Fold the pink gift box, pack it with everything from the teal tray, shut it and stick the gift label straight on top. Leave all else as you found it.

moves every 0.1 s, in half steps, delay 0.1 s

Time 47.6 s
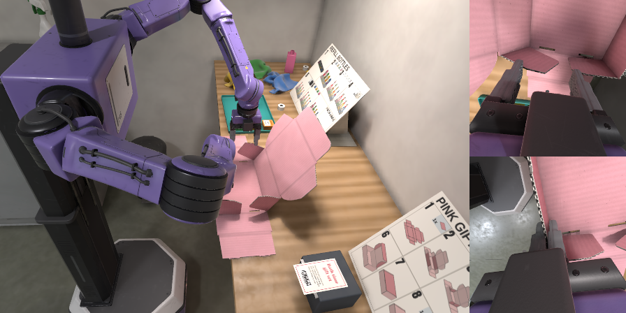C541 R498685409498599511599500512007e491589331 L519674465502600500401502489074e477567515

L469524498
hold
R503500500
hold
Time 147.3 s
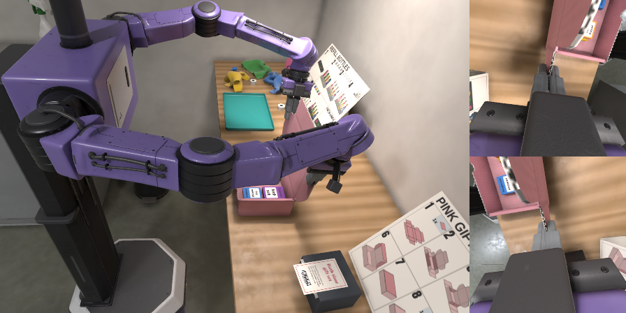C541 R562648396488595529599510507002e495589341 L557648470492595469401490493006e483585514

R491502502498534501500e491538471 L490498498504466502500e487488524
R485500505496558501500e484526453 L485498495505442503500e477476538
R480500507493578501500e479516444 L479496491508424503500e474466540
R478500508491588502500e480494449 L478496487508414503500
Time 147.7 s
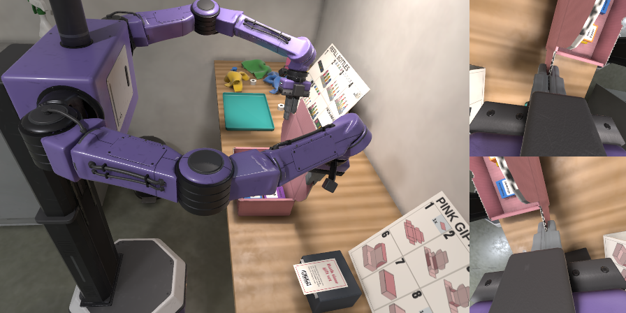C541 R562648396490595529599511500002e494594338 L557648470494595469402489485006e481583517

R479500513491592502500e482482457 L479496484510410505500
R479500515490592503500e485474470 L482496482510408505500
R479500518490592503505e494468484 L483496480511408504500
R481500521488592502500e497466497 L485496476511408504500
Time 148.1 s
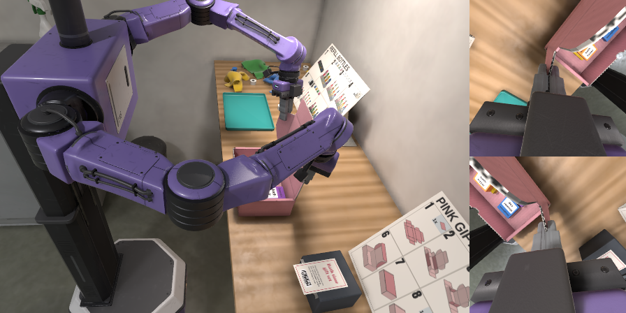C541 R559647397502596527590510458002e491593331 L554648469505596474417490446006e478577521

R483500523488592502500 L486496475511410501500
R484500524489590499500 L488498473511410501500
R482502526490590498500 L487498472509410498500
R481504527492590494500e508460528 L487500472509410495500
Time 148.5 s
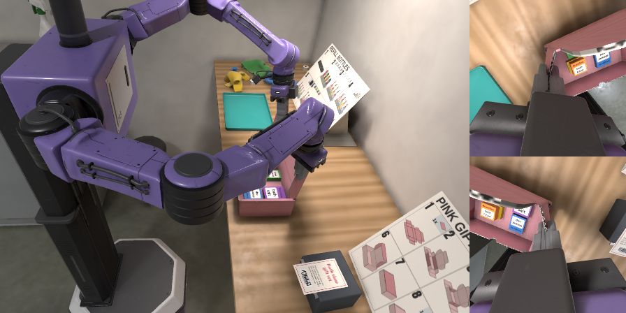C541 R555647400513598516556506418002e491587331 L551647465514598486456494411006e477567517

R477506525492590488500e505464525 L484502472508410488500
R470510520495580475500 L475506474508420475500
R454520513502558456500 L458514478505442454500e465406425
R441528505505534441500 L445522484505466438500e447390398
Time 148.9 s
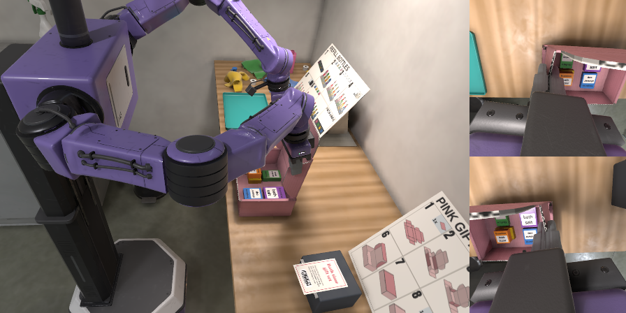C541 R552647404523597504514500401002e491581334 L548648461523597499500499400006e476557508

R436532499506514437500 L438528489504488434500e442396373
R439536497505502441500 L436532496503500442500e458428389
R444536495504496446500 L439536499503506448505e487476451
R445546497505496441500 L440548504505504444505e529534507
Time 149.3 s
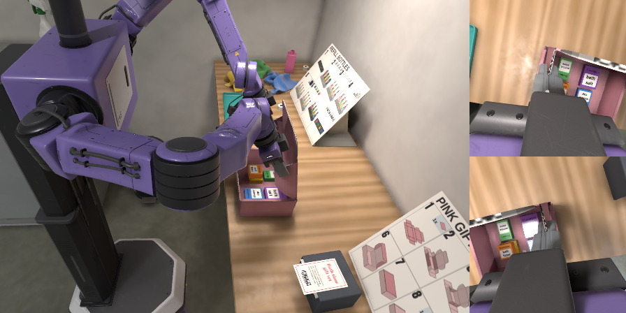C541 R544651404553585501500501400002e488579329 L541651459553585507514500401003e469542492

R442554497504498431500 L440556501504502434500e565580524
R446558499506500430500 L445562494500500429500e591646567
R449558499507502431505 L451562492498500430500e592716614
R456554498508502435500 L458556491498500436500e566764649
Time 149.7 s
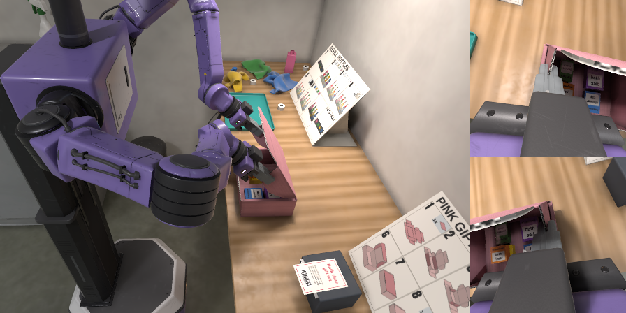C541 R536658404577563504503501400003e488586327 L532658459577564508510500401003e475550493

R467540502505500451500 L470540499500498450500e534724626
L481524506e506652581
R487508506
hold
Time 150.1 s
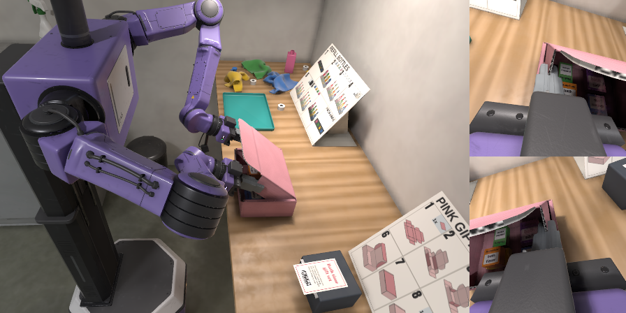C541 R531664403591541504503504400002e490598330 L527665458591542507510496401003e484582512

hold
hold
hold
L501500502
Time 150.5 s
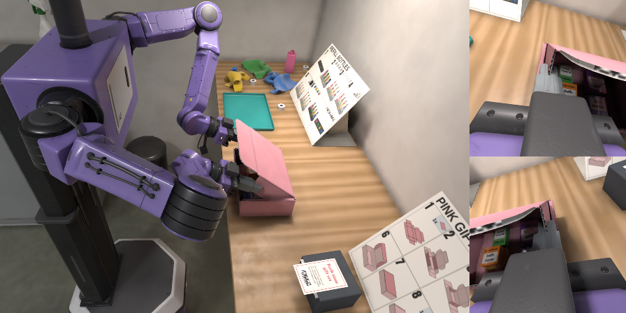C541 R530665404593538505504504400002e490600331 L526665458592538508510496401002e483585514

hold
hold
hold
hold
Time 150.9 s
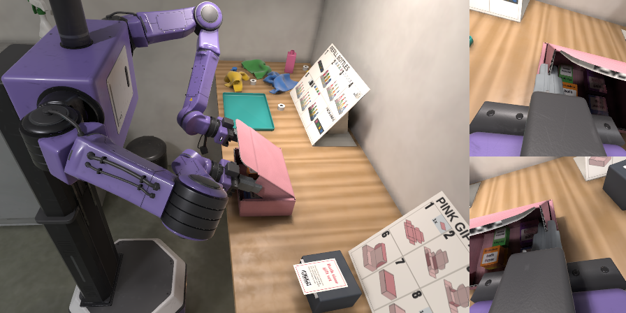C541 R530665404592538505504504400002e490600331 L526665458592538508510496401002e483585514

hold
L503500500
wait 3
R500498500502500499524 L501498502500500497490
hold
hold
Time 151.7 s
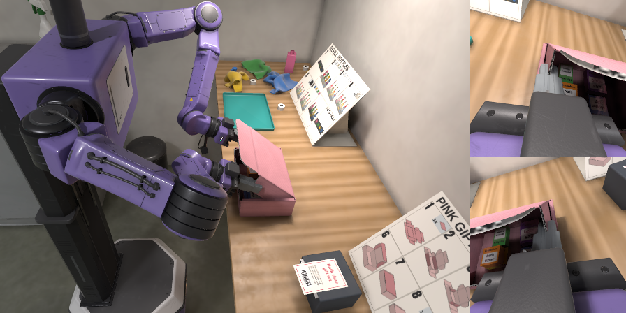C541 R530665404592538505504504400007e490600331 L526665458592538508510496401002e483585514

hold
R494500500
R472490498
R445478494
R435472476498498501500
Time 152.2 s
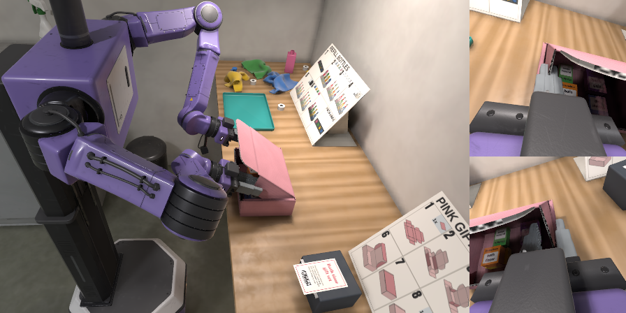C541 R530665404593537505504504400026e490600330 L526665459592538508510496401002e483585514

R444472456495496504500
R472476430488492508500
R500474413479488513500
R538462415463480524500
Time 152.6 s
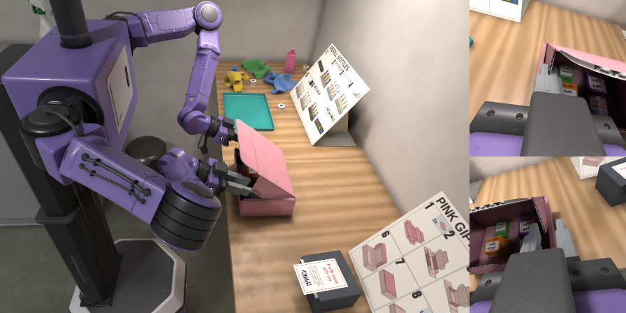C541 R522661400592539506505503400026e487598324 L526665459592538508510496401002e483585514

R565446429445470534540
R577432455433458541540 L500500500
R573424477428448543540e444348495
R556422505430440541532e455360518
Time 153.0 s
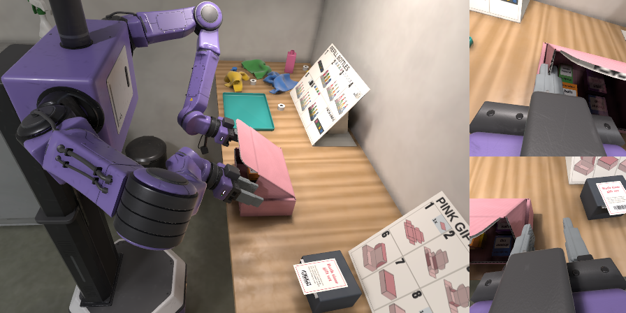C541 R528655387585553507519481404062e479578315 L527665459592538508510496401002e483585514

R542424522432434540500e467372541
R531428534433430539500e475382560
R525430539435428537500e483396572
R522432547436428536500e492416577
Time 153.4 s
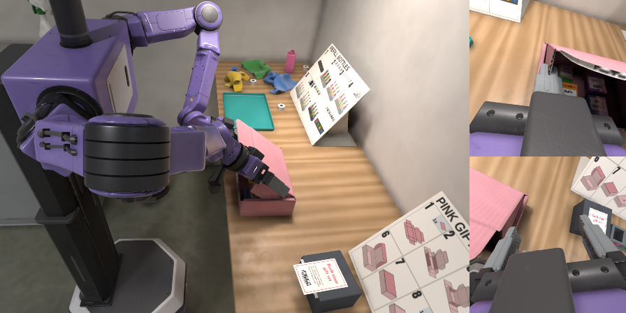C541 R536644388569572508553457427094e473558318 L527665459592538508510496401002e483585513

R517436557438426535500e505440580
R505450593441422529500e528462594
R492466633447420524500e545480614 L500498500500500500524
R475488665458432515500e550488633
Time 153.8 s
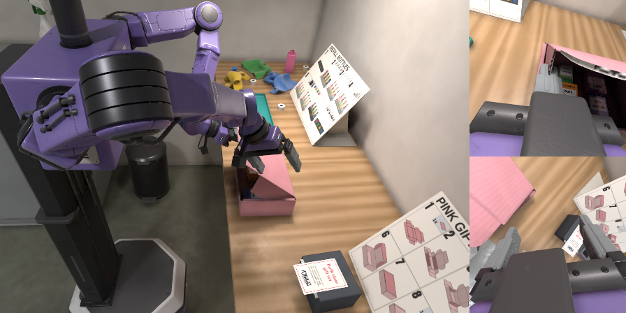C541 R539635395553585504581451468094e473547330 L527665459592538508510496401002e483585513

R460506676471450506500e544494644 L497498500
R455518638483470499500 L473490499e495510512
R458524586493484495500 L446478499e486526530
R463528537499494493500 L431472514501502502500e470530560
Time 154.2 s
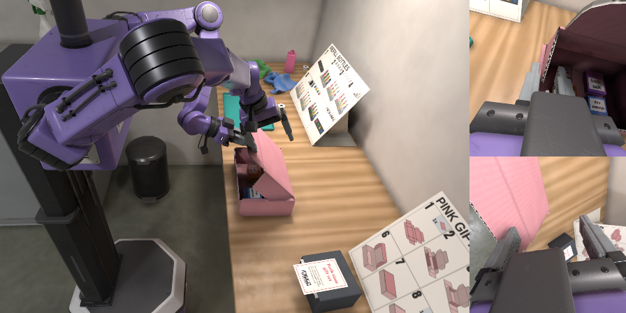C541 R535634419546589502588454503094e479546350 L526665459592538508510496401026e483585514

R467528510502498493500 L435472535505502503500e455524586
R467532499502498490500 L461474565512508508500e434494601
R467536499501498489500 L489474586519512516500
R467538499501500489500 L527462590535522528500
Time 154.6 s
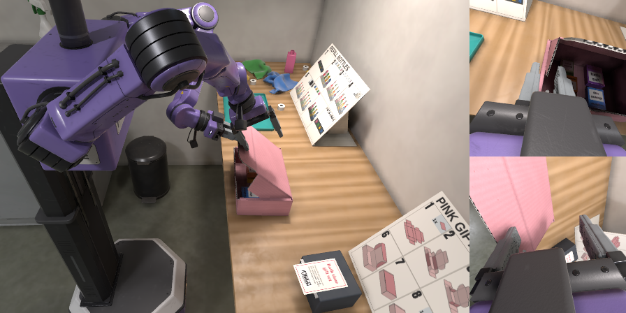C541 R530638424550587504587450506094e479545355 L517661462592539508509498400026e478589524

R470538499501500489500 L556446578549532542474
R473536496501500492500 L575442554557544551500
R476536494501500492500 L581448531559554557500
R478536495 L579466503556562557500
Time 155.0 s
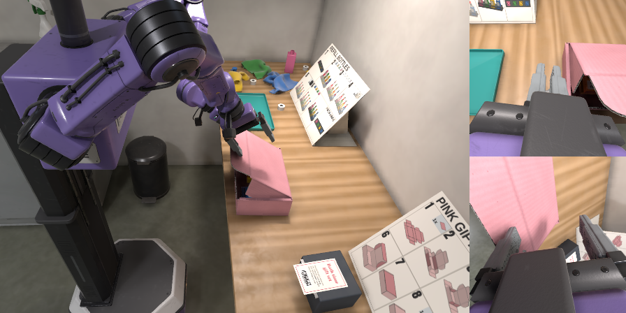C541 R526643424555584504583445506094e479544359 L523655475584553506494520402000e466569532

R479536497 L575484483551566557500
R485534497 L563494472542562549500e510390360
R487530498 L553498470533556542500e515410345
R490526498 L542500472528548536500e515428335
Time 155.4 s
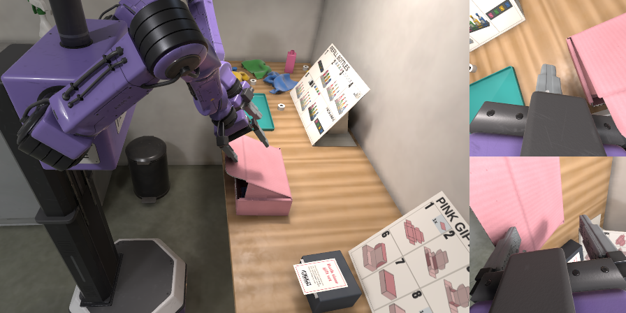C541 R523648423557582504582443505094e479544362 L532652476569573501461537416000e463549520

R492522499 L540498476526542530500e514452346
R492522499 L540498476525540526500e519484405
R493522498 L540498476522540526500e526520481
R494522500 L537504479522540526500e534544534
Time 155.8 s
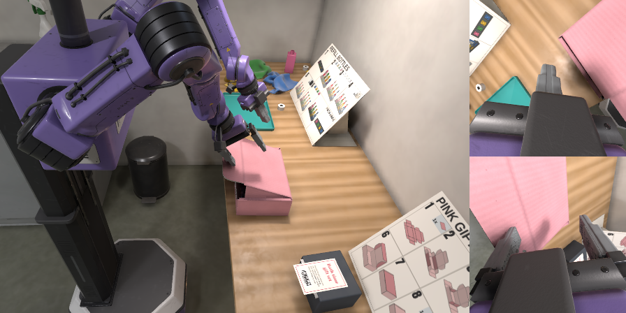C541 R521652423557582504582443505094e481546364 L540653472551586499433539437000e465540498

R494522500 L533510477522540532500e543562550
R494528502499500498500 L534524460524546535500e558582532
R493534501 L537542432524554540500
R493540498 L537566395521558543500
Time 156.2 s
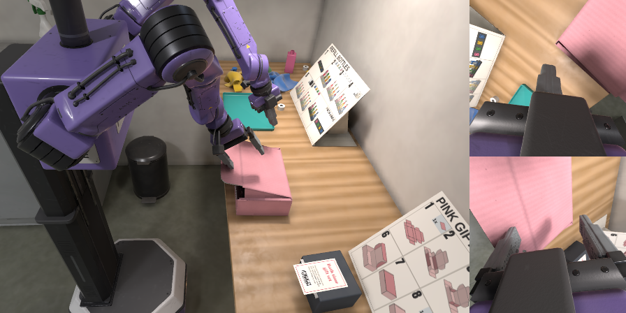C541 R520655423557582504582443506094e482547365 L546653468539592500417535457000e471547502

R493542498e519528513 L533586375517558541500
R496542498 L525598387509546532500
R496540498 L517600415505532522500
R496528498 L511586451
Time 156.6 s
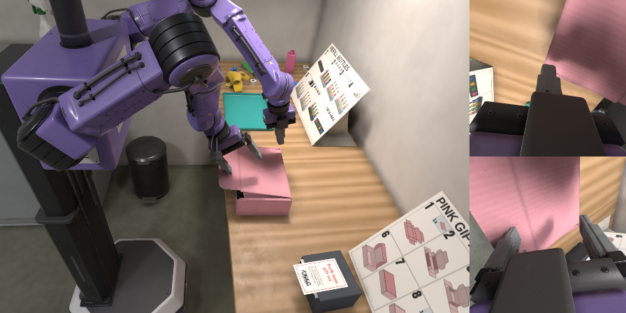C541 R519661423557582504582443505094e484551368 L551664453518598501403518486000e484566495

L506566476
L503540492
hold
R498502501
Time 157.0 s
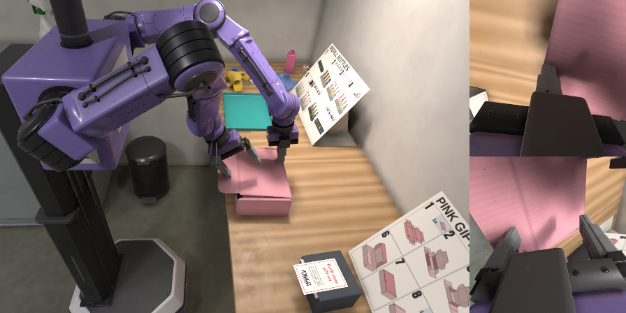C541 R519665423558582504582442506094e486553369 L552675447513599501401513493000e488577489

hold
R503502500
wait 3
R504502499
hold
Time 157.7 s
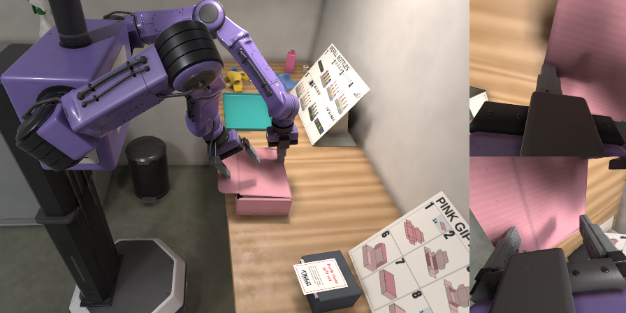C541 R519665423557582504582442506094e486554370 L552675447514599501401514493000e488577488

hold
R493516501500502500500
R481530503500504500500
R477546504
R483552504500504500500
R500554503
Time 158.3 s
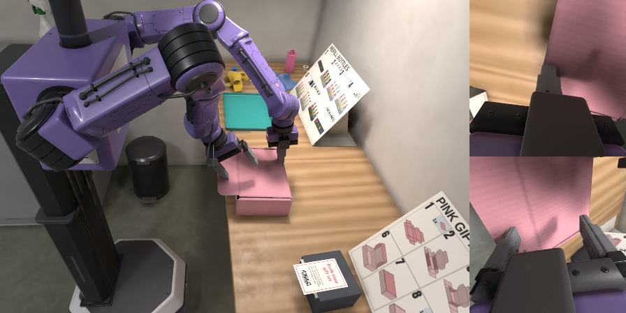C541 R517668423558582503582442505093e486555372 L552676447513599501401514493000e488577488

R513558502
R523550502
R527540501
R530522501
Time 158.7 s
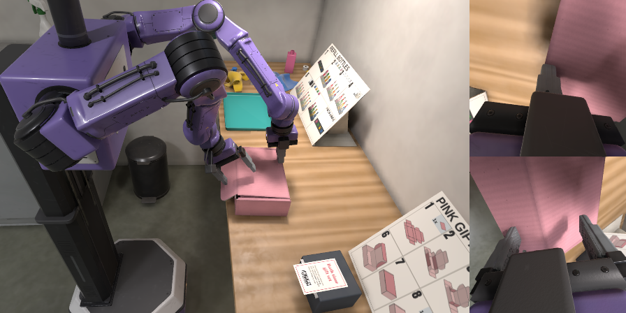C541 R516673423557582502582442504093e488560375 L552675446514599501401514493000e488577488

R518512500
R494508500e504508499
R470508499502500499500
R448510497501500504500
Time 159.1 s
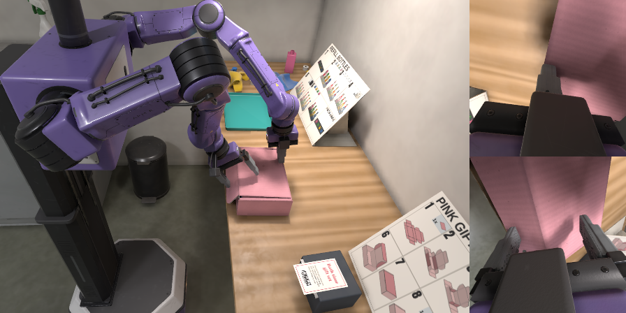C541 R519677424557582502582443504094e489562375 L552675446514599501401514493000e488577488

R438510498499500511500
R445506497498500525500
R459500498499500535500
R479496500499500533500
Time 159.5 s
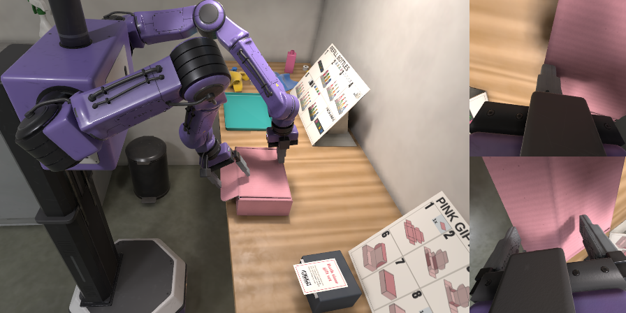C541 R511678423553585502585447504094e489562376 L552676446514599501401514493000e488577488

R490496501
hold
hold
hold
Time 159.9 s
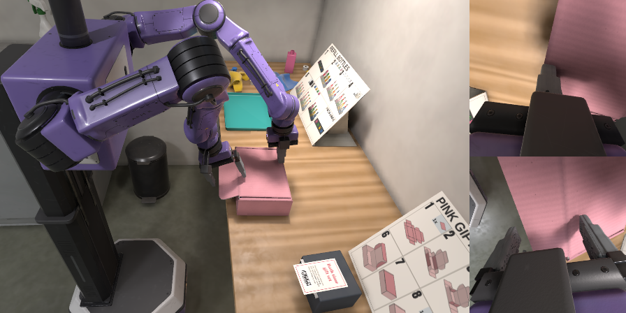C541 R508677423541591502591459504094e489560372 L552676446514599501401514493000e488577488

hold
R514510501500500497500
R523518502500500494500e510520502
R530510501501500492500
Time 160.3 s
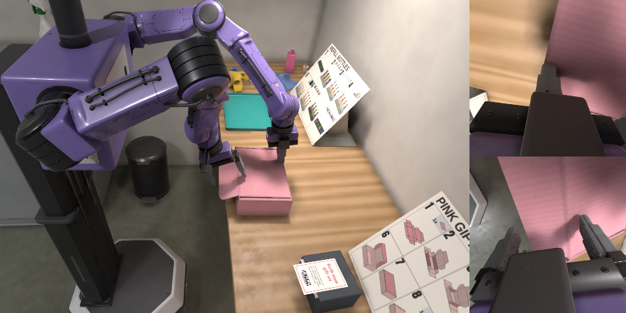C541 R508678423541591502591459504094e489560372 L552676446514599501401514493000e488577488

R530492501501500492500
R527474501501500492500
R525464502
R528462502499500493500 L498508501
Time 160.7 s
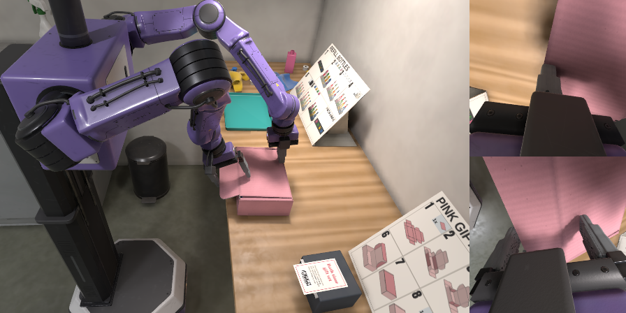C541 R512678423544590502590456504094e490561372 L553675446514599501401514493000e488577488

R531462502500500494500
R537466503502500493500
R542468503500500494500
R545474504
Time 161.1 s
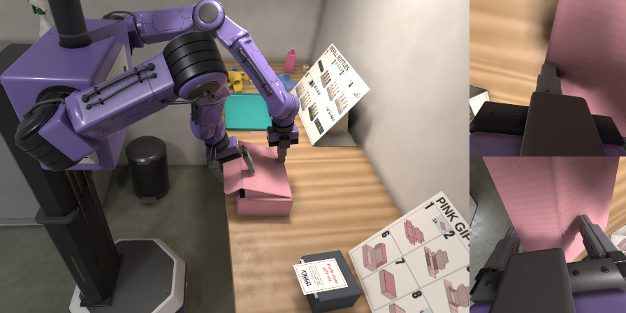C541 R515672423546589502589454504094e488558370 L553675446515599501401515493000e488576488

R548478504500500500500
R549486503501500504500e504506480
R551492504501500507500e509512477
R551496504501500510500
